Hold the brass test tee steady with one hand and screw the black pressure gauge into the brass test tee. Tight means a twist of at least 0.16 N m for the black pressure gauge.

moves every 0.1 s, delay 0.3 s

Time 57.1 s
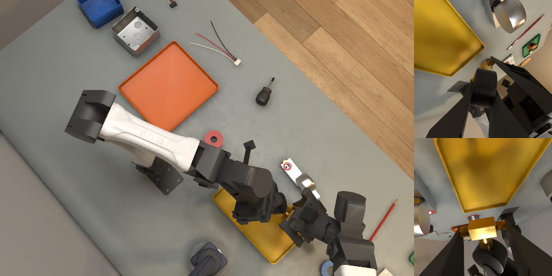C577 R551769265439569539444496417059 L543758271558566453576436504026

L500500498497498501540
L500500499492492505540
L500499499481480515540
L501498498471469524521
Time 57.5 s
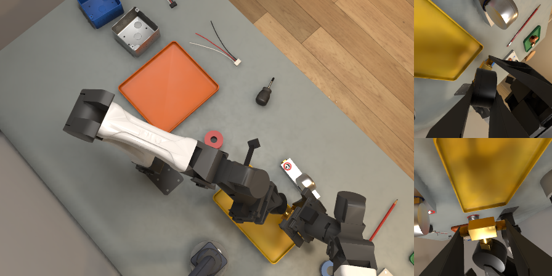C577 R551769265438568539444496417059 L543758271559566453574433499026

L503496499465461528500
L502497499464459530500
L501498500463458531500
L501498500462458532500
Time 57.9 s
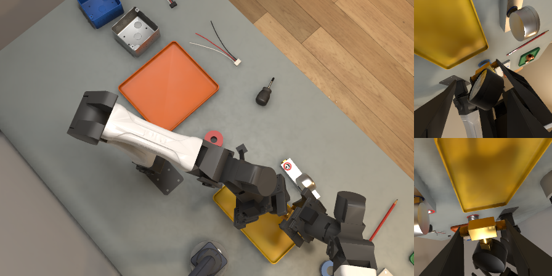C577 R551769266438568539444497417059 L543758271558567453581457539073

L501498500462459531500
L502498500463459531500
L502497500463459531500
L502497500462458531500
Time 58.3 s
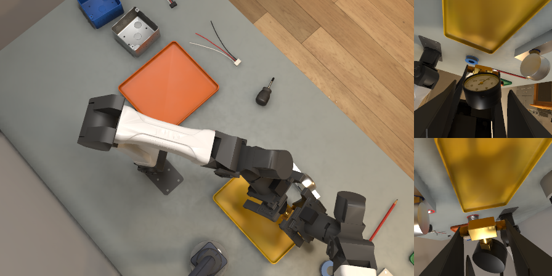C577 R551769266438568539444497417059 L543758271557566452549519585073

L501499500462458531500
L499502500462459532500
L499501500463459531500
L500499500465461528500
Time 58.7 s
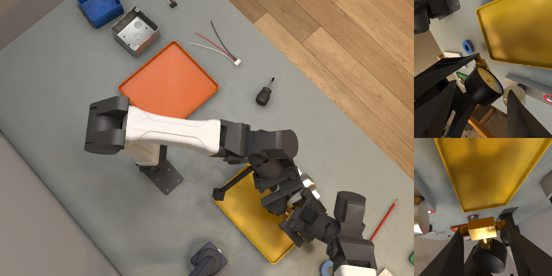C577 R551769266438568539444497417059 L544757271558565451482569570073

L500497500476474518500
hold
hold
hold
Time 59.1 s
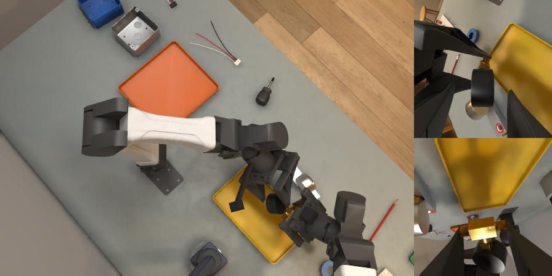C577 R551769266438568539444497417059 L543758271557566451429570510073

L500499500500500499460
L500499501501501498460
L500499501505506495460
L500499500510512490476
L500499500519522483500
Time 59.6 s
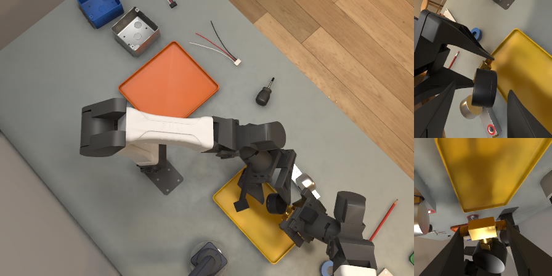C577 R551769266438568539444497417059 L543757271557565450427568505064

L501499501527531476500
L501499501534537472500
L501499501536540470490
L501500501538542469500
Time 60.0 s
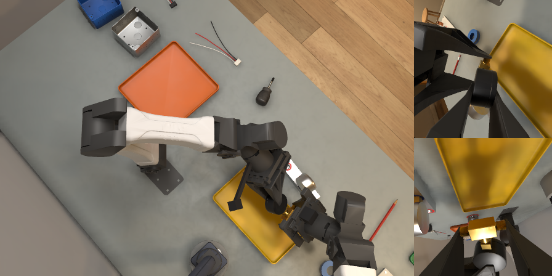C577 R551769266438568539445497417059 L543758271557565450434573518026

L501500501538542468500
L501500500538542468500
L501500500538541468500
L500499501538542468500
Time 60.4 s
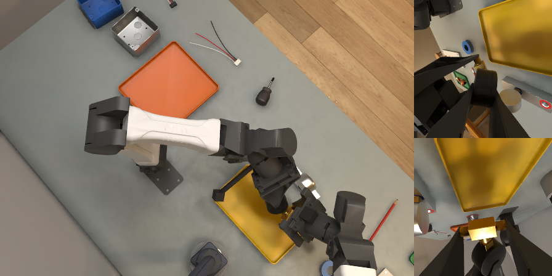C577 R551769266438568539444497417059 L543758271557566450495563577026

L500499501538542468500
L500499501538542468500
L500500500538542468500
L500500499537541469500
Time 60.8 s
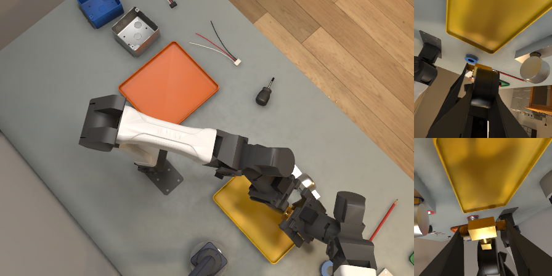C577 R551769265438569539444496417059 L543758271557566452559508581026

L500500499534539471500
L499500499522526481500
L499500498510512491500
hold
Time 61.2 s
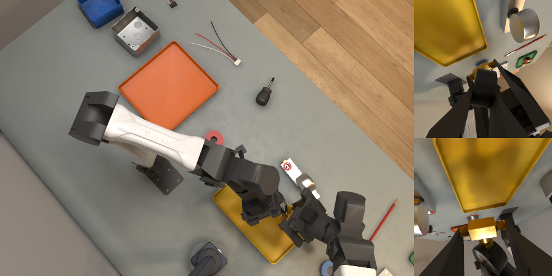C577 R551769265438569539444496417059 L543758271558566453581448527026

hold
L499501499497498502540
L499501499492492506540
L499500499481480515540
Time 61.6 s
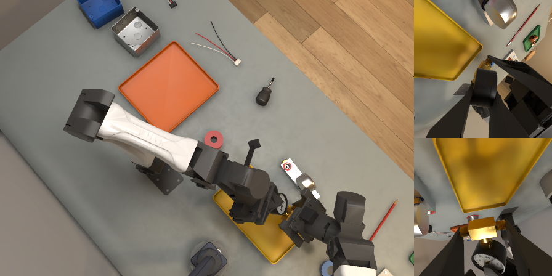C577 R551769265438569539444497417059 L543758271559566454574433498026

L501499499471468524523
L503497499465461529500
L502497500463459530500
L501497500462458531500
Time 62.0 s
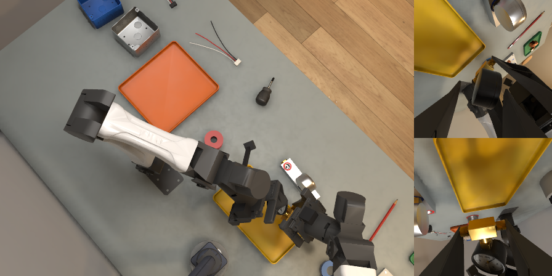C577 R551769265438569539444497417059 L542759271558566453579441514067

L500498500463459531500
L501498499463459531500
L501498500463459531500
L502498500462458532500
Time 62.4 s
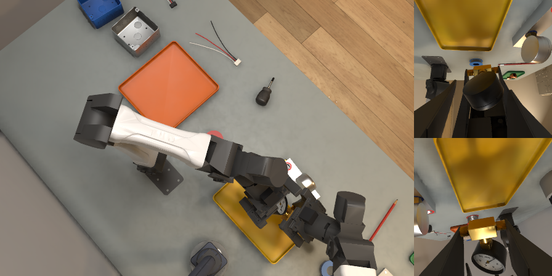C577 R551769265438569539445497417059 L543758271558566452567495574073

L502498500462458531500
L501500500462458531500
L499503500462459532500
L499502500463459531500
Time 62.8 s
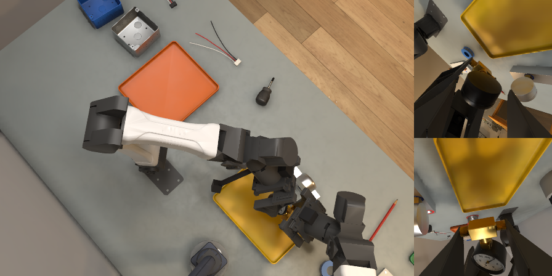C577 R551769265438569539445497417059 L543757271557566452509554584073

L500499501464461529500
L500497501476474518500
hold
hold
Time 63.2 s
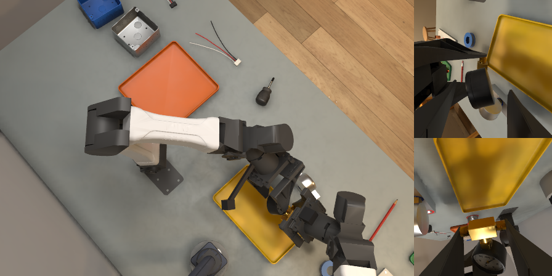C577 R551769265438569539445497417059 L543758271557566451442575533073

hold
L499500500500500499460
L499500499501502498460
L500499500505506495460
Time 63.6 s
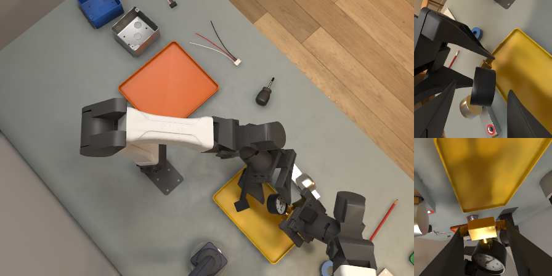C577 R551769265438569539445497417059 L544758271557565451426568504073

L500499500510512490480
L500500500519522483500
L500500500527531477500
L500500500534538472500
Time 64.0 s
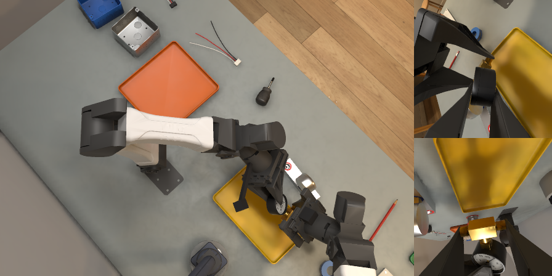C577 R551769265438569538445497417059 L543758271558565450428569508027

L500501501536540471490
L500501501538541470500
L500501501538541470500
L500501501538541469500
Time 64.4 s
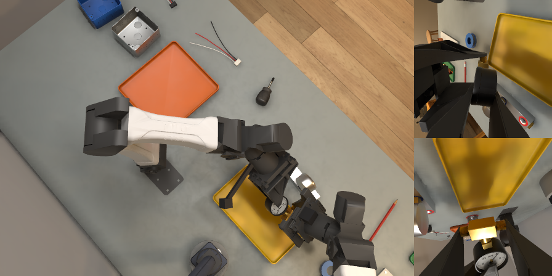C577 R551769265438568539445497417059 L543758271558565450462575554026

L500502502538541469500
L499502502539542469500
L499502502539542469500
L499502502538542468500
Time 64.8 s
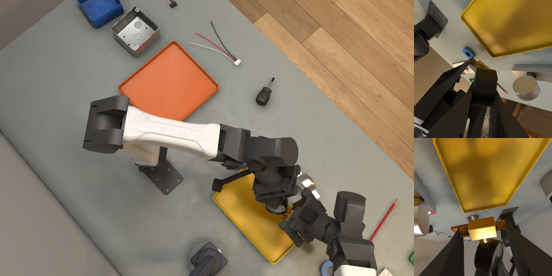C577 R551769265439569539444496417059 L543758271557565451529540587026

L499502501538541469500
L499501501538542469500
L499501501535539471500
L499501500523526480500
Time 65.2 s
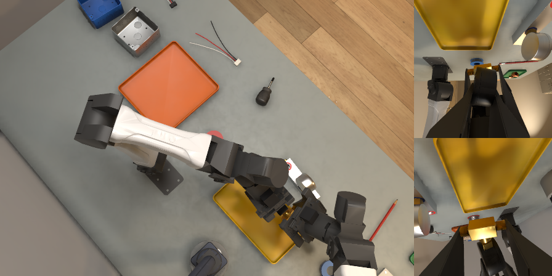C577 R551769265439569539443496418059 L543758271558566452577476560026

hold
hold
L499501500501501499500
hold
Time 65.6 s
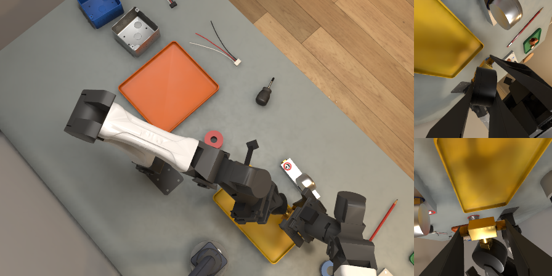C577 R551769265439569539444497417059 L543758271558566453575434501026

L500500500500500500500
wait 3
L500500500497497502540
L499500499493491506540
L499500499482480515538
L501498500472468524500
L502497499465461529500
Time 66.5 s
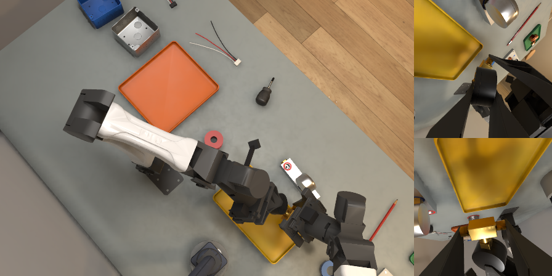C577 R551769265439569539444497417059 L543758271559566453575433500035

L502497500463459530500
L501498500463459531500
L501499500462459532500
L501498500463459531500
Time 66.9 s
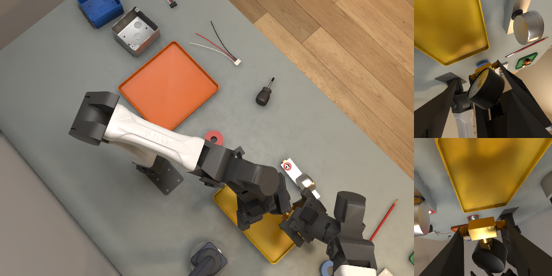C577 R551769266439569539444497417059 L543758271558566453580464547073

L501498500463459531500
L502497499463459531500
L502498500462459531500
L501500500463459531500
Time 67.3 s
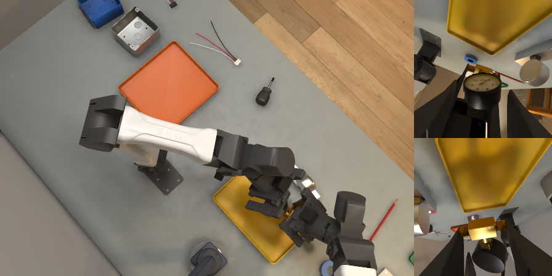C577 R551769266439569539444497417059 L543758271557566452541527587073

L500503500462459532500
L500502500462459532500
L500500501465461529500
L500497501477474518500
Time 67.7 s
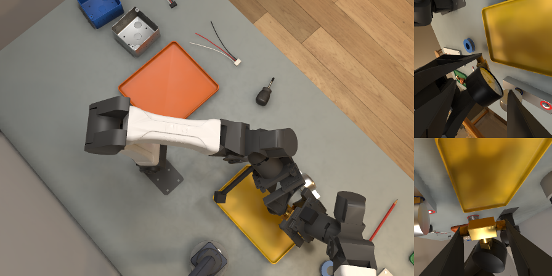C577 R551769266439569539444497417059 L544757271558565451474572565073

hold
hold
hold
L499500500499500499460
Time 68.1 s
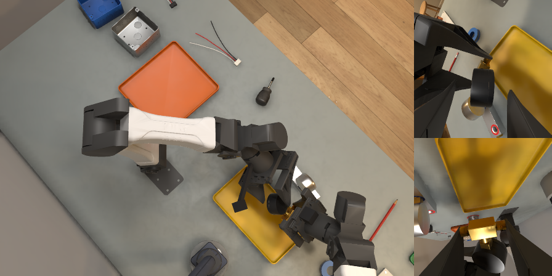C577 R551769266439569539444497417059 L544758271557566451427568507073

L499500500501502498460
L499499500504506495460
L499498500510512491470
L500498500519522483500
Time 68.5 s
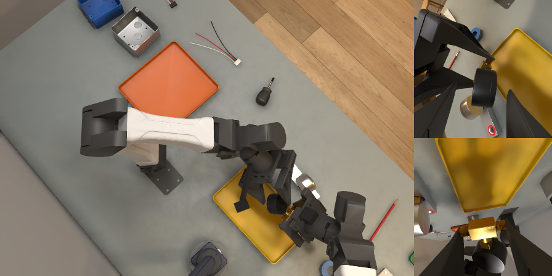C577 R551769266439569539444497417059 L544758271558565451427568505060

L501499500527531477500
L501499500533537473500
L500500500535540470500
L500500501537542469490
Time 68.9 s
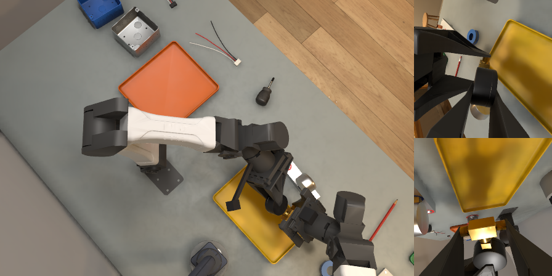C577 R551769266438568539445497417059 L543758271558565450443576532026

L500500501537541469500
L500500501538541469500
L500501501538541469500
L500501501538541469500
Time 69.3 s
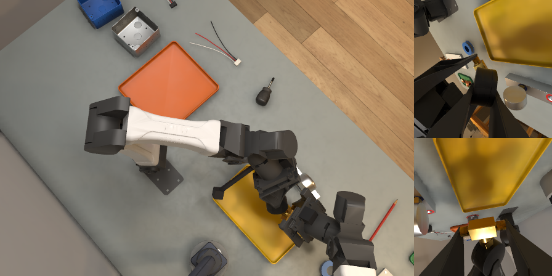C577 R551769266438568539444497417059 L543758271557565450504558581026

L500501501539541469500
L499501501539541469500
L499501501538541469500
L499501501537541469500
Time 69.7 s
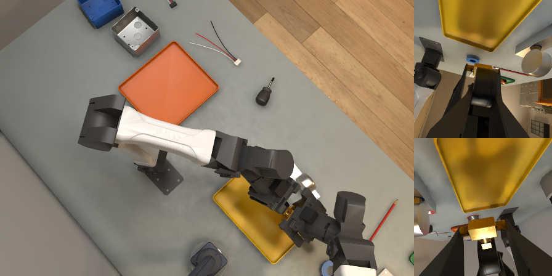C577 R551769265438569539444497417059 L543758271558566451565500576026

L500501501534538471500
L500501501523525481500
hold
hold
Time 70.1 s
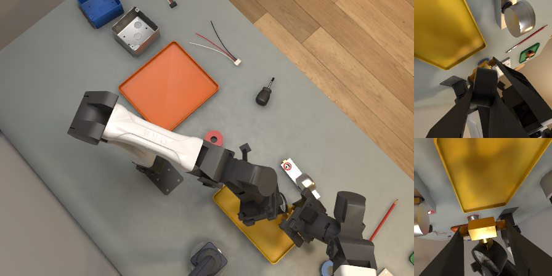C577 R551769265438569539444497417059 L543758271558566452580442517026

hold
L499501500498497502540
L499501500493491506540
L500501501482479515540
L502499500472468524525
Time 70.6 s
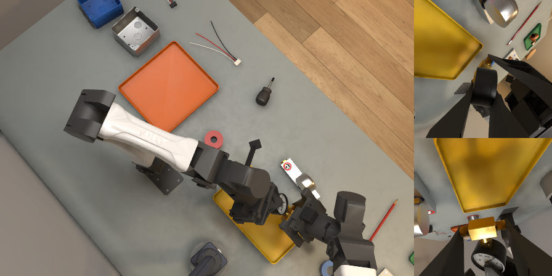C577 R551769265438569539444497417059 L543758271558566452574433498026

L502497500466461528500
L501497500463458530500
L500498500462458531500
L501499500463459532500
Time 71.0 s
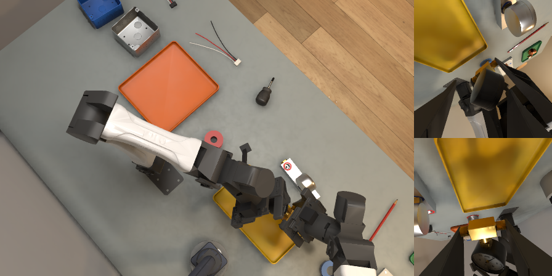C577 R551769265438569539444497417059 L543759271558566452582451530073

L501499500463459531500
L501498500462458531500
L501497500462459531500
L501499500462459531500
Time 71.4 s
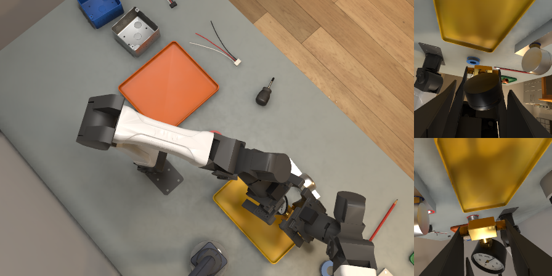C577 R551769265438569539444497417059 L543758271558566452556511582073

L501502501462459532500
L500503501462458533500
L500502500462459531500
L500500500465462528500
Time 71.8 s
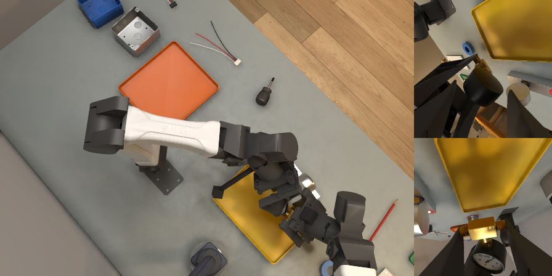C577 R551769265438569539444497417059 L543757271558565451492564576073

L500498501477474518500
L500497501490489507500
L500498500
hold
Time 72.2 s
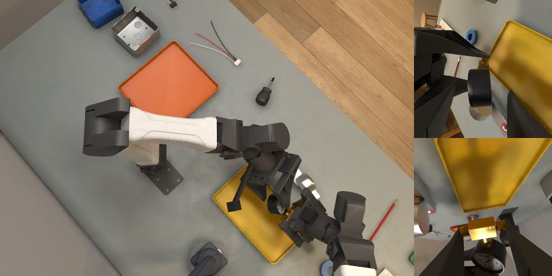C577 R551769265438569539444497417059 L543758271557565451432572517073

L500500500499500499460
L500500501500500499460
L499499500501502498460
L499499500505506495472
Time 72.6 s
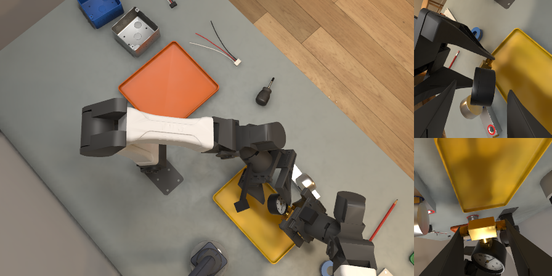C577 R551769265438569539444497417059 L544758271558565451427568504073

L499499500510512491500
L500500501519521484500
L500500500527530477500
L500501500534537472500
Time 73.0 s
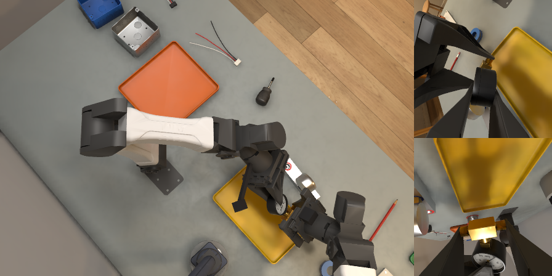C577 R551769265438568539445497417059 L543758271558565450430571511026

L500501501537540470490
L500501501538541470500
L500501501538542470500
L501501501538541470500
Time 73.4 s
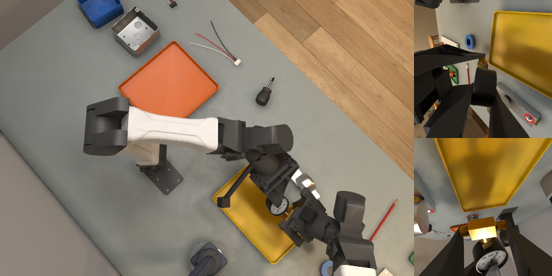C577 R551769266438568539445497417059 L543758271558564450470574560026

L501501501538541469500
L500501501539542468500
L500501501538542469500
L500500501538542468500
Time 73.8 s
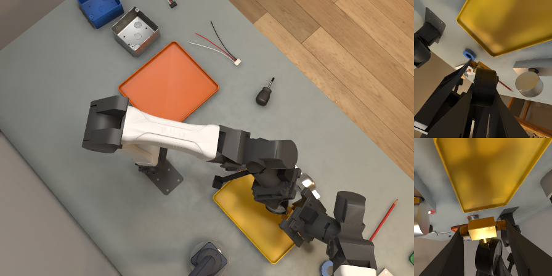C577 R551769265439569539444497417059 L543758270557565451537533587026

L500500501538542468500
L500500500537541468500
L500500500534538471500
L500500499523526480500
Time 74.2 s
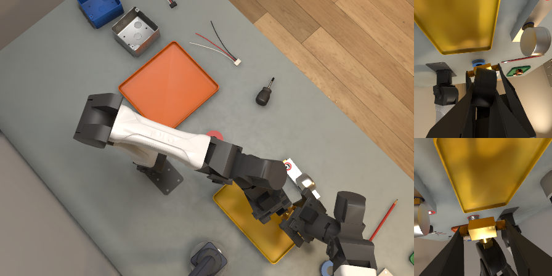C577 R551769265439569539444496417059 L543758271557566452580469551026

hold
hold
hold
L500499499497497501540
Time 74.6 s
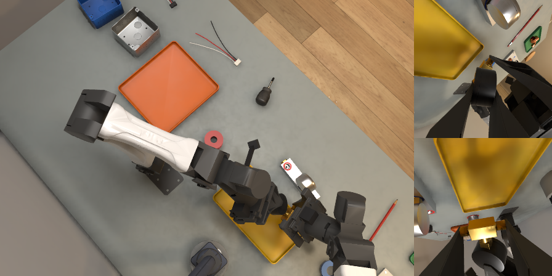C577 R551769265438569539444497417059 L543758271558566453575433498026

L500499499492492505540
L501499499481480515540
L502497498471468523521
L504496500465460528500
L502497500463459530500
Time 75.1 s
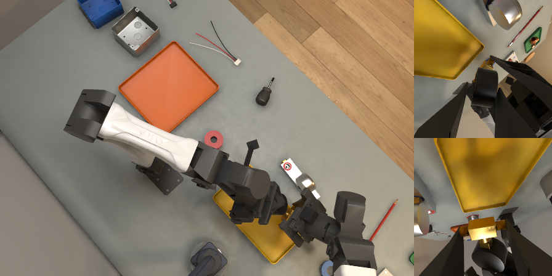C577 R551769265438569539444497417059 L543759271558566453577436504052

L501499500463459531500
L500499500463459531500
L501498500463459531500
L501498500462458532500
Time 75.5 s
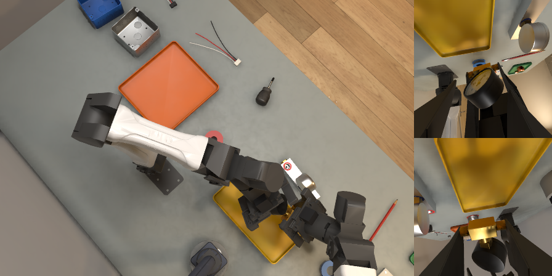C577 R551769265438569539444497417059 L543758271558566452575478562073

L501498500462459531500
L501498500463459531500
L500500500463459531500
L500503500462459532500
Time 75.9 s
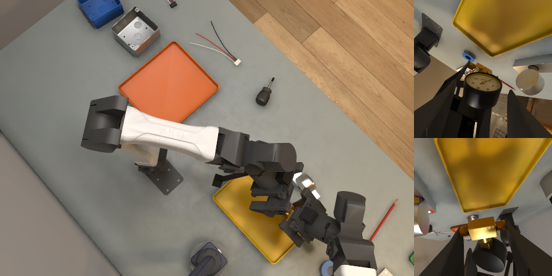C577 R551769265438569539444497417059 L543758271558566452525542587073

L499503501462459532500
L500499501465461529500
L500497500477474517500
hold
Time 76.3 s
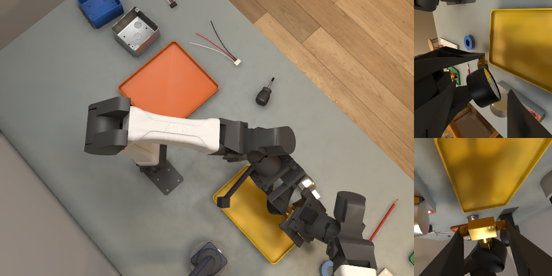C577 R551769265438569539444497417059 L544757271558565451465574558073

L500498500497498501500
hold
hold
L500499500500500499460
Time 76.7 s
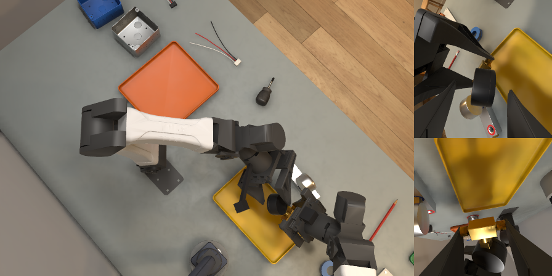C577 R551769265438569539444497417059 L544758271558565451427568504073

L500499500501502498460
L500499501505506495460
L500499500510512491472
L501499500519522484500
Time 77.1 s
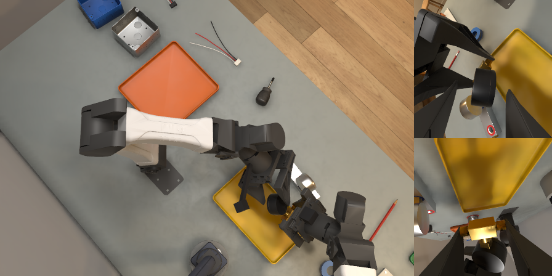C577 R551769265438569539444497417059 L544758271558565451427568504069

L501499500527531477500
L501500501533537473500
L501500501536540470500
L501500501538541469490
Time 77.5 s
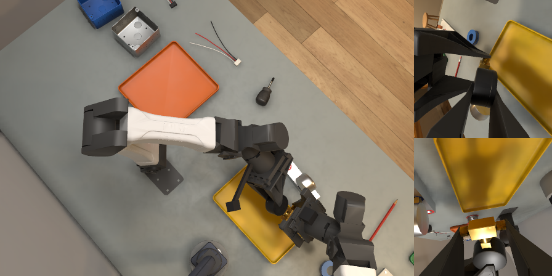C577 R551769265438569539445497417059 L543758271558565450442575532026

L501500501538541469500
L501501501539542468500
L501501501538542468500
L501501502538541469500
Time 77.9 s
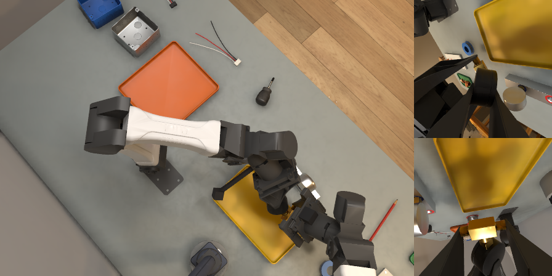C577 R551769265438569539445497417059 L543758271557565451503559581026

L501500502538541469500
L500500501539541468500
L500501501538541468500
L500501501537541469500
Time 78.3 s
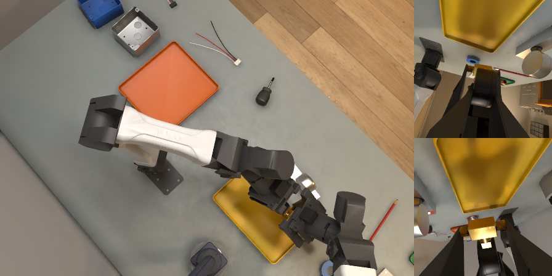C577 R551769265438569538444497417059 L543758270557566451565501576026

L499501500534538471500
L499500500522524481500
L499500500510511491500
hold
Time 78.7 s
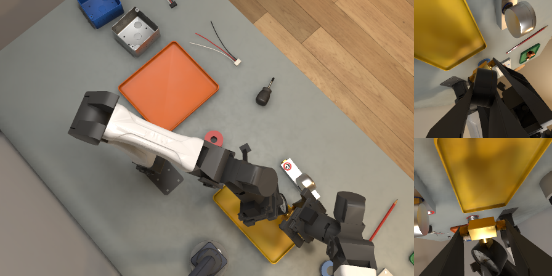C577 R551769265438569538445497417059 L543758271558566452580443518026

hold
L500500499498497502540
L500500500493491506540
L501500500482479515538
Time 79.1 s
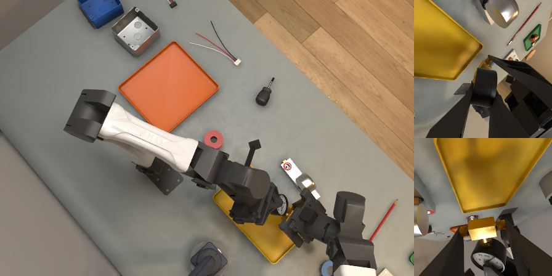C577 R551769265438569538445497417059 L543758271558566453574433498026

L502498499471468523500
L502497499465461528500
L501497500463459530500
L500498500463459531500
